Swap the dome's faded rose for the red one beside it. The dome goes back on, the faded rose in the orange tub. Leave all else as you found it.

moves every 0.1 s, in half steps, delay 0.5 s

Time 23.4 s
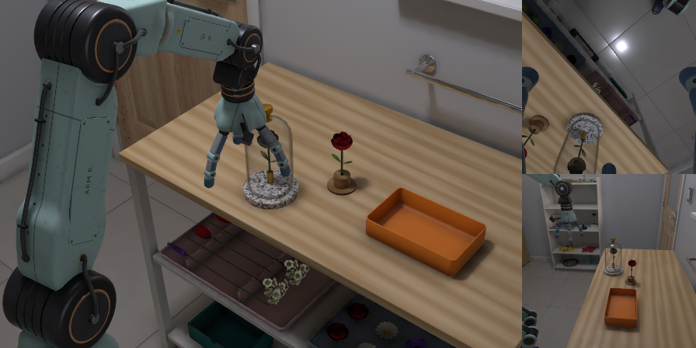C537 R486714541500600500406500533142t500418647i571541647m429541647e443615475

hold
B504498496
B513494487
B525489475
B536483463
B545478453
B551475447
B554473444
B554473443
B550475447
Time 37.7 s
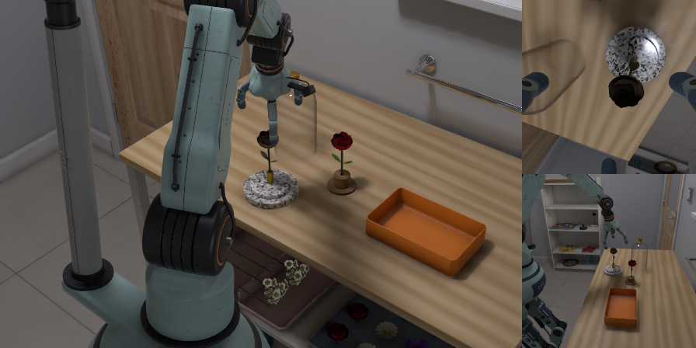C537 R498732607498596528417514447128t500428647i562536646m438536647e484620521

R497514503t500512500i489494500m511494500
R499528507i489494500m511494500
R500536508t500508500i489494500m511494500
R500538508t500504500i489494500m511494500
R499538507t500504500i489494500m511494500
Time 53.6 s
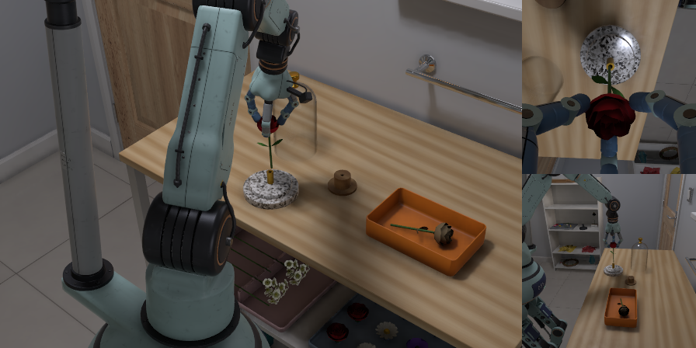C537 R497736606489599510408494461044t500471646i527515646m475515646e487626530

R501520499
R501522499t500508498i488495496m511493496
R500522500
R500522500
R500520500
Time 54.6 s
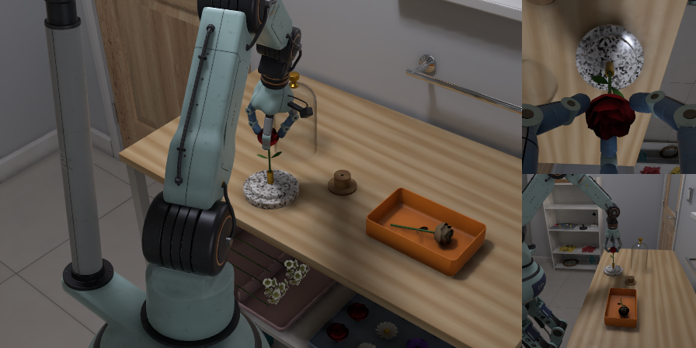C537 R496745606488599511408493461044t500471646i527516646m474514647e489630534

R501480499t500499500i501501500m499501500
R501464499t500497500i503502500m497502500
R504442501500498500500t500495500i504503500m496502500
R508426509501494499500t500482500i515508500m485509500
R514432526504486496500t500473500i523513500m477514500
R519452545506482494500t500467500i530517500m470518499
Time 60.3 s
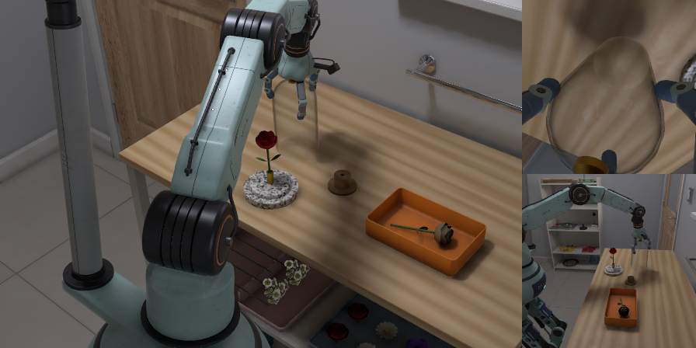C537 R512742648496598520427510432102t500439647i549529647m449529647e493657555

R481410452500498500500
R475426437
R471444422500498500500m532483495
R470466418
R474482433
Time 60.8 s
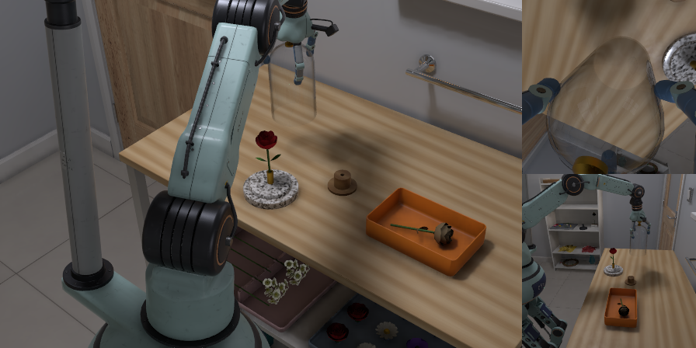C537 R510714642495598519428510431102t500439647i549529647m449529647e491644547

R481492452
R490498476
hold
R500498500
hold
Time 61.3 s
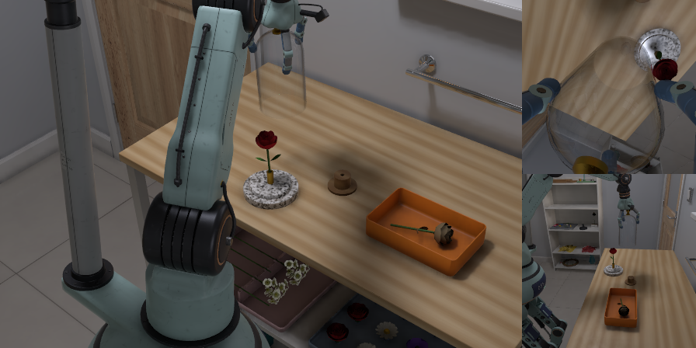C537 R503702623495598520429511431102t500439647i549529647m449530647e486625528

hold
hold
R493498482
R486500463
R481508446501500501500
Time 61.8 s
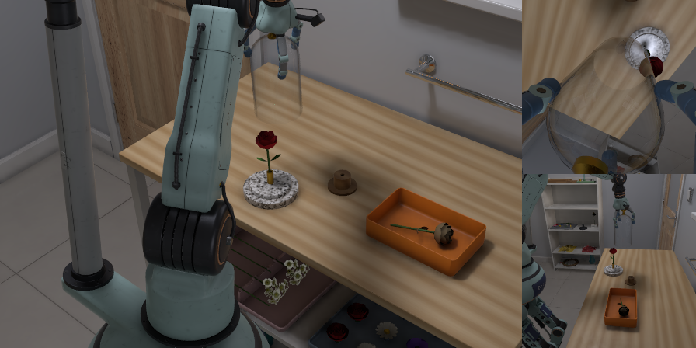C537 R502702620495598519429510430102t500439647i549529647m449530647e485623526

R477524439501500504500
R482548450
R489568469500500503500
R495584486
R499592496
R500592497
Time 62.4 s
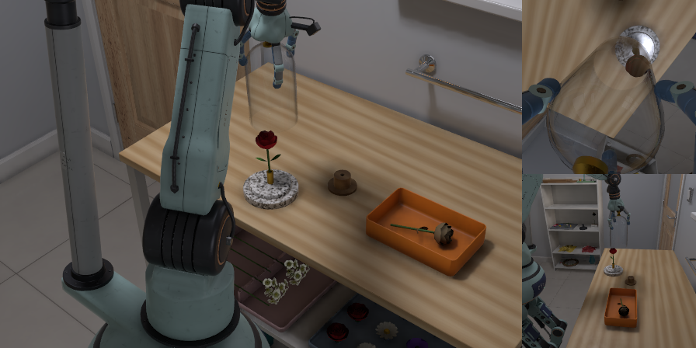C537 R498704611494598520429510431102t500439647i549529647m449530647e484619519

R500582497i468479493
R500564497
R500544500
R500520500
hold
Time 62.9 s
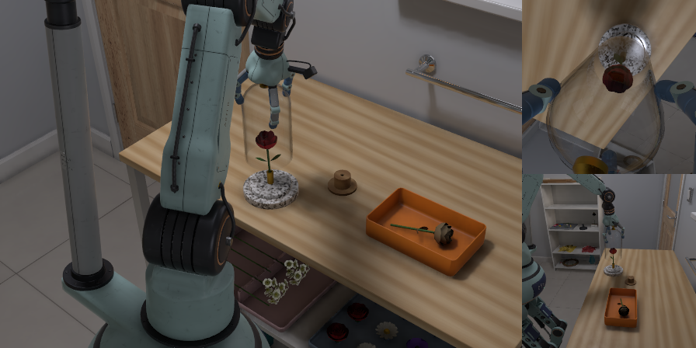C537 R496728606492598520429509430102t500439647i549529647m449530647e485620522

hold
hold
hold
R500508500503500500500
R501518499
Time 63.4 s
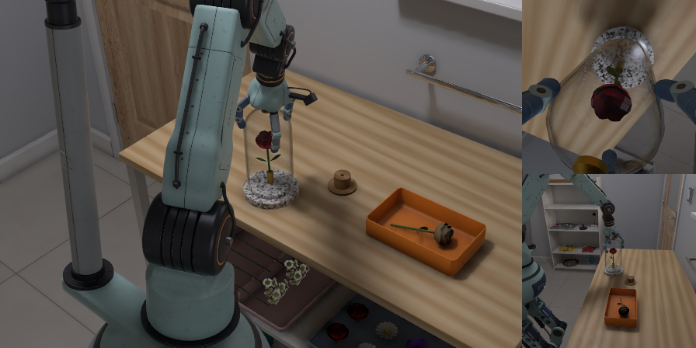C537 R496739605492598520429509430102t500439647i550528647m450530647e486624527

R501520499
R500516500
R499514499
R499512499
R500506500
hold
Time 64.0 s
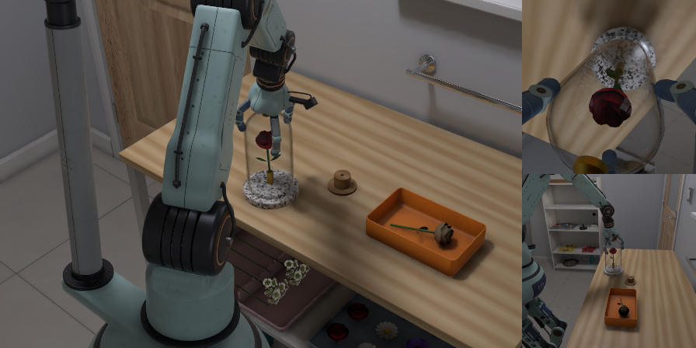C537 R496742606492597521429510431102t500439647i550528647m450530647e487625528

hold
R500502500t500513500i483490499m516491499
Rt500499500i500500501m500500501
R500500500t500498500i502501500m498501500
R500496500t500496500i503502500m497502500
R501480499t500490500i509505500m491505500
R503460497t500488499i515509499m485508499
R501434493t500490499i512507499m489506499
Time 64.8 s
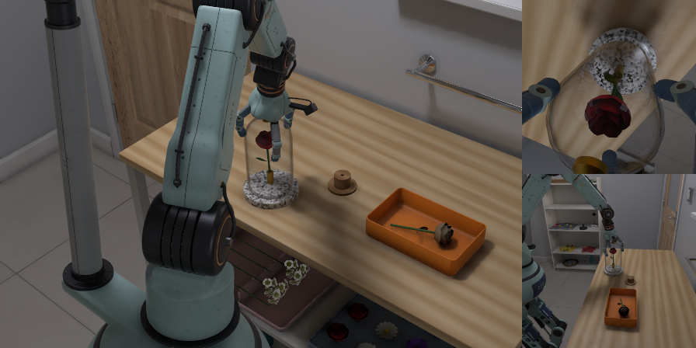C537 R496745605492597522429510431103t500439647i550529647m449530647e487626529

R502412490t500494499i506504499m495503499
R497406475t500498500
R492410457t500500501
R487428435
R481446418t500501500
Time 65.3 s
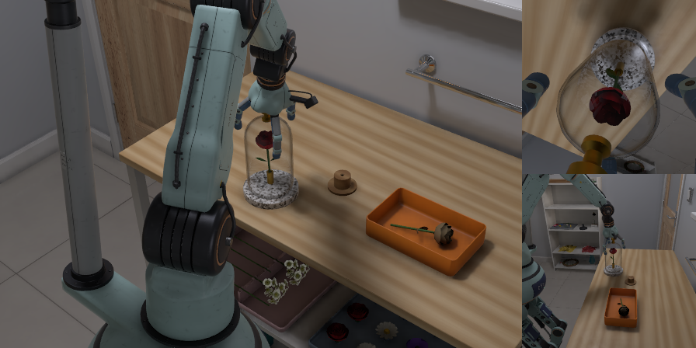C537 R497736605492597522429510431133t500425646i564537647m435537647e486622524

R477460411t500501500
R477468411
R481478429
R486484452
R495494477
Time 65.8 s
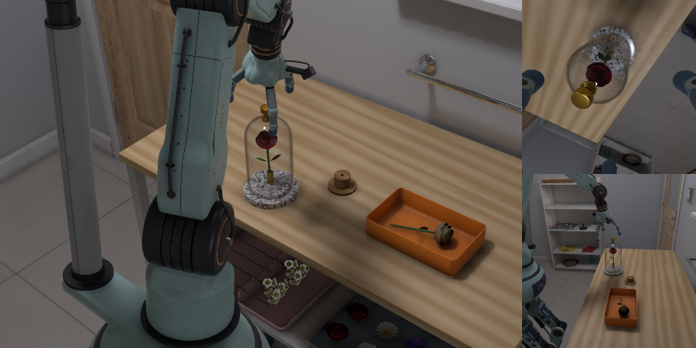C537 R494715591493597522428510431135t500424647i565538646m435538647e481611503

hold
hold
R500500500
hold
hold
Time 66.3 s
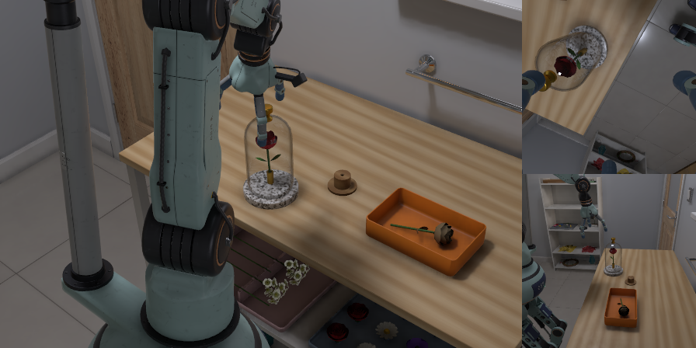C537 R490709574493597522429510431135t500424647i565538646m435538647e477607487

hold
hold
hold
hold
hold
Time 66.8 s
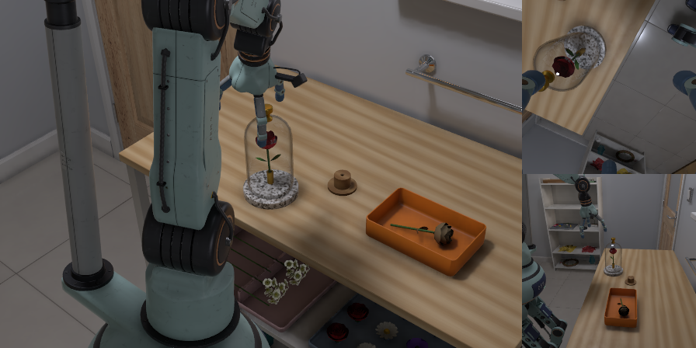C537 R490709574492597521429510431135t500424647i565538646m435538647e476607487

hold
hold
hold
hold
hold
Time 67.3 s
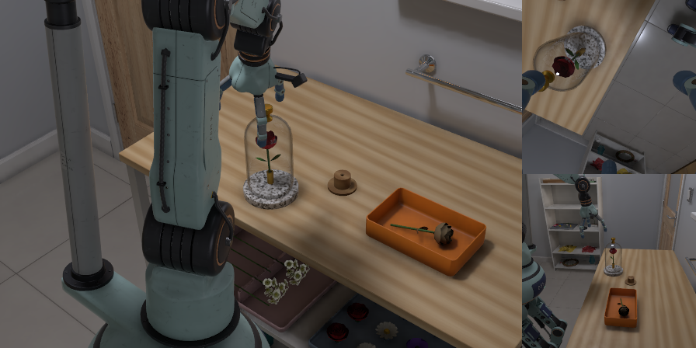C537 R490709574492597521429510431135t500424647i565538646m435538647e477607487

done
